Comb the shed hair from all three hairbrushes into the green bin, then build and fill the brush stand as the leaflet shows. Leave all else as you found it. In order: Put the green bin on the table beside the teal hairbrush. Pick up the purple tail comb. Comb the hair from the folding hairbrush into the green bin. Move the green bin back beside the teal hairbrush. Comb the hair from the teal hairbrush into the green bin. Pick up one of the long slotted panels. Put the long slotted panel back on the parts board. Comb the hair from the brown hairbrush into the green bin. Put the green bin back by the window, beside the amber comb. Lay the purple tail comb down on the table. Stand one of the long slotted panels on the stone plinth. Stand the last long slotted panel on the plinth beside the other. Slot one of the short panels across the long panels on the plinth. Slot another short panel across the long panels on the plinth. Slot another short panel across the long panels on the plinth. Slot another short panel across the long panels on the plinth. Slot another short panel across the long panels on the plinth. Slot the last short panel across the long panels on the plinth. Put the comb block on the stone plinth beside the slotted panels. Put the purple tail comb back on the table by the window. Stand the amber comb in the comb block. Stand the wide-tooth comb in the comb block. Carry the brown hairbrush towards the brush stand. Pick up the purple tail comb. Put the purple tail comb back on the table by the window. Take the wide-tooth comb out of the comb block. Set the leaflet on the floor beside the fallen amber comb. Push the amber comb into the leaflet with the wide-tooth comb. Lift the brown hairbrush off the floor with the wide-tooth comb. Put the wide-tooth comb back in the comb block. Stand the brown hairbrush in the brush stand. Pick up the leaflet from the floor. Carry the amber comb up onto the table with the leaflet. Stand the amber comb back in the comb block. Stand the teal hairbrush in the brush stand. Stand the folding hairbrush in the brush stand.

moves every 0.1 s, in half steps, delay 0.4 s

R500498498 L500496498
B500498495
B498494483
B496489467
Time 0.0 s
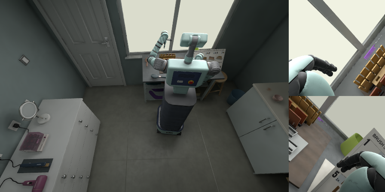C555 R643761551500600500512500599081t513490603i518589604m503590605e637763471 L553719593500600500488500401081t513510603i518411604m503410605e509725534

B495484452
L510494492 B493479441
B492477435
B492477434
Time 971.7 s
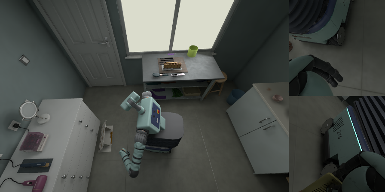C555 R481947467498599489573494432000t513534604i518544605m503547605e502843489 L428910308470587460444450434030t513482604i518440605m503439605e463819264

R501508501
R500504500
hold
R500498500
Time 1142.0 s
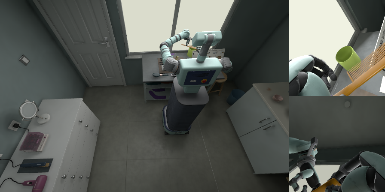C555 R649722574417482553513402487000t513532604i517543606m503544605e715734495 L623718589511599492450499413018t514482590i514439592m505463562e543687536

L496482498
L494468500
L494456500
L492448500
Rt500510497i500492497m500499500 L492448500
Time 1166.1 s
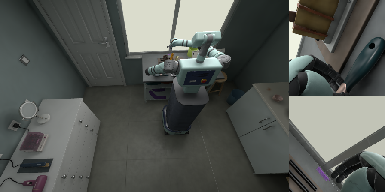C555 R575733592506599512496488599029t512519604i517560606m504560605e643687534 L548800548462592488507490401013t513474605i518448606m503449605e503734495

Lt500507500i500492500m500492500
Lt500512500i500488500m500487500
Lt500516500i500484500m500484500
Lt500517499i500483499m500483500
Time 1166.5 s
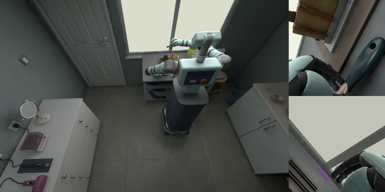C555 R575733592506599512496488599029t512519604i517560606m504560605e643687534 L548800548462592488507491401018t513477605i518446606m503447605e503734495

Lt500518499i500482499m500482499
Lt500517499i500484499m500483500
hold
hold
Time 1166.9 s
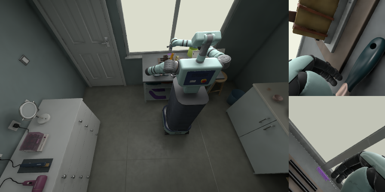C555 R575733592506599512496488599029t512519604i517560606m504560605e643687534 L548800548462592488507491401041t512488605i518434606m503434606e503734495

hold
hold
hold
hold
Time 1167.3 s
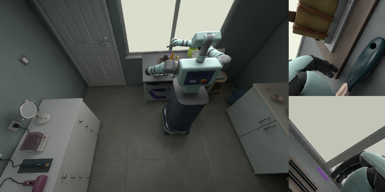C555 R575733592506599512496488599029t512519604i517560606m504560605e643687534 L548800548462592488507490401081t512508604i518413605m503413606e503734495

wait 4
L502494498
L502490498
L502482498
L504472500500500498500
L496460502500500494500
L484450504500498486500
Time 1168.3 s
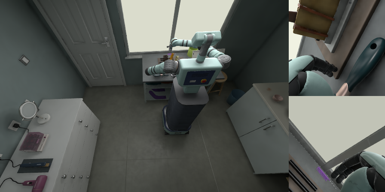C555 R575733592506599512496488599029t512519604i517560606m504560605e643687534 L548800548462592488507491401081t512510603i518412605m503412606e503734495

L470444506502496478500
L460440505505496468500
L456446501509498464500
L456460497511502464500
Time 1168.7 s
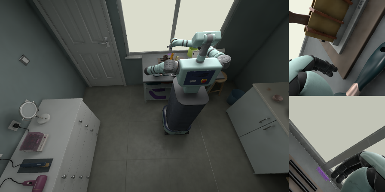C555 R575733592506599512496488599029t512519604i517560606m504560605e643687534 L547793548466593488507490401081t512510603i518412605m503412606e501732495

L458482493513504468500
L462508487512502476500
L470526486508502484500
L478534490504502490500
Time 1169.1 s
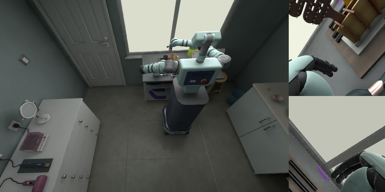C555 R575733592506599512496488599029t512519604i517560606m504560605e643687534 L539782549489599493507493400081t512510603i518412605m503412606e488720488

L488532494
L498524496e504510500
L502512496502500500500
hold
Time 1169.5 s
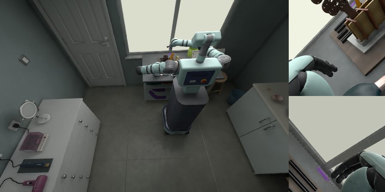C555 R575733592506599512496488599029t512519604i517560606m504560605e643687534 L532785548505600500504499400081t512510603i518412605m503412606e480713477

hold
L502496498
hold
L502500498
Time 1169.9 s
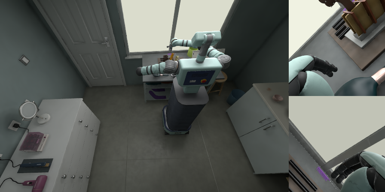C555 R575733592506599512496488599029t512519604i517560606m504560605e643687534 L531790547506600501504500400081t512510603i518412605m503412606e481715476

L504508498
L504518498
L504528496498502500500
L506532496
L504528496500500502500
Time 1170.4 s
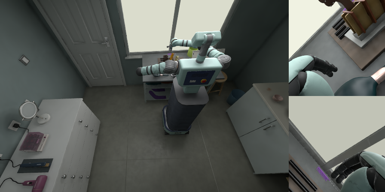C555 R575733592506599512496488599029t512519604i517560606m504560605e643687534 L531791547506600501504500400081t512510603i518412605m503412606e481715476

L504522498
L502516498
L502508498
hold
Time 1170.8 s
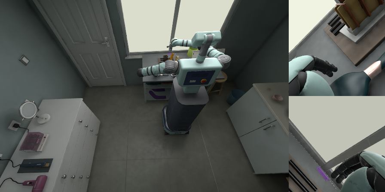C555 R575733592506599512496488599029t512519604i517560606m504560605e643687534 L532797547506600499503499400081t512510603i518412605m503412606e483719476

hold
hold
Lt500492501i500505501m500504500
hold
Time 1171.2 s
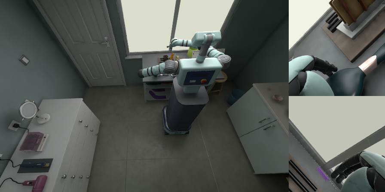C555 R575733592506599512496488599029t512519604i517560606m504560605e643687534 L532801547506600500503500400081t512510603i518412605m503412606e484722476

Lt500493500i500505500m500504499
Lt500495500i500504500m500504500
Lt500495500i500504500m500505500
Lt500494500i500504500m500505500
Lt500495500i500504500m500505500
Lt500495500i500504500m500505500
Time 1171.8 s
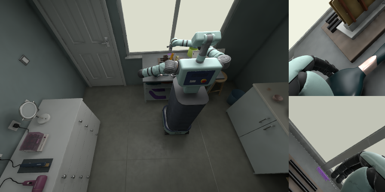C555 R575733592506599512496488599029t512519604i517560606m504560605e643687534 L532801547506600500503500400071t513501604i518418606m503416605e484722476

Lt500500501i500499500m500505500
Lm500505500
Lm500505500
Lt500495500i500502500m501500500
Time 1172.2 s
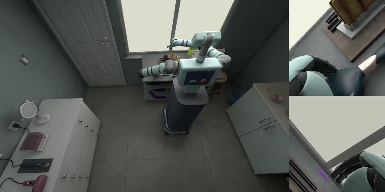C555 R575733592506599512496488599029t512519604i517560606m504560605e643687534 L532801547506600500503500400061t513496604i518423606m503422605e484722476

Lt501489500i499506501m500501500
Lt501484499i499509500m500503499
Lm500505499
Li500509500m500506499
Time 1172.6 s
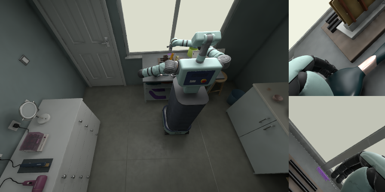C555 R575733592506599512496488599029t512519604i517560606m504560605e643687534 L532801547506600500503500400061t512498605i518422606m503426605e484722476

hold
Lm500505500
Lt500489500
hold
hold
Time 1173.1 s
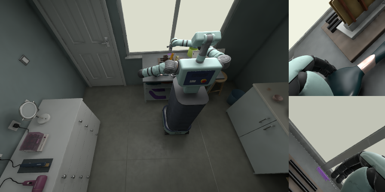C555 R575733592506599512496488599029t512519604i517560606m504560605e643687534 L532801547506600500503500400056t513493605i518423605m503426605e484722476

hold
L502494498
L502490498
L502484498
L502474498
L500464498
L502456498
L502454498
L502458498
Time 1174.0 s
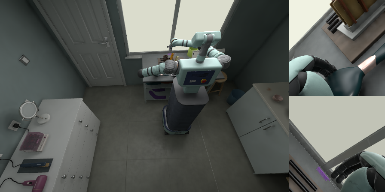C555 R575733592506599512496488599029t512519604i517560606m504560605e643687534 L532799547506600500503500400056t513493605i518423605m503426605e484722476

L502464500e490474508
L502474500
L502482498
hold
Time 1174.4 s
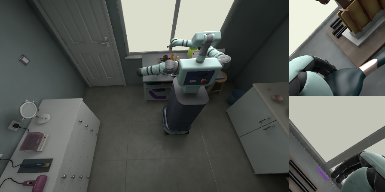C555 R575733592506599512496488599029t512519604i517560606m504560605e643687534 L532791547506600500503500400056t513493605i518423605m503427605e481717476

hold
hold
R506494494508498502500t500494501i500506500m500505500 L502486500500500498500
R512492490516494504500 L502470502500498496500
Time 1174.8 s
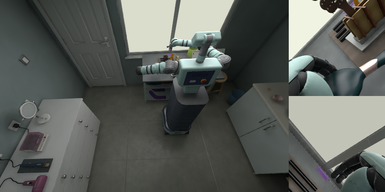C555 R575733592506599512496488599029t512519604i517560606m504560605e643688534 L532786547506600500503500400056t512493605i518423605m503427605e480713476

R520488486526490506500 L502448504498496496500
R524484482536486511500 L502430506498494494500
R528482478542484513500 L502418508498492494500
R530482476546482513500 L502410508498490492500
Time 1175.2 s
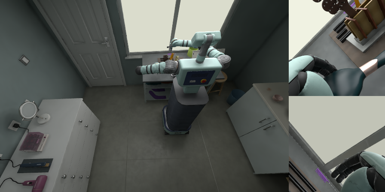C555 R575732592505599516495484599034t512516605i517563606m504563605e644688535 L532784547507600500503499400056t512493605i518423605m503427605e479712476

R530482476548482513500e562514503 L502408508496492492500
R530482476550482513500e556516499 L502408508496492492500
R530484478550482513500e550520497 L502408510498492492500
R530484478548482515500e546522495 L500408510498492492500
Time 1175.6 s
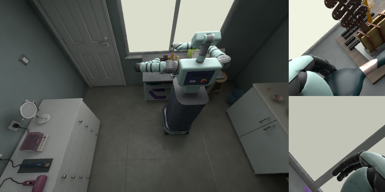C555 R580729589494590543487456589040t512513605i517566606m504565605e658689538 L532769549511599499508498400055t512493605i518423605m503427605e477703477

R526486480544484513500e540524493 L502408510496492492500
R522488484536486509500e528516494 L504410512496490492500
R516492490524492506500e516508496 L508424518496486492500
R510496494514496504500 L514438528496482494500t500489500i500509501
